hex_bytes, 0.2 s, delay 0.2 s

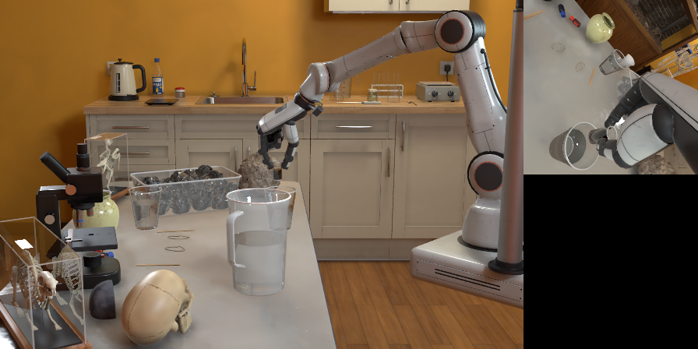R 43 398 2087, 2 96 27, -100 0 7, 11, tips 22 42 177, 22 85 178, 9 64 90, -14 61 79, -31 59 73. Camera 604, 0 20 98, 100 0 0

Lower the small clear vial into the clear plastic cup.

7F87EF800800800800FFF800800800800800800800800800800800800800800800
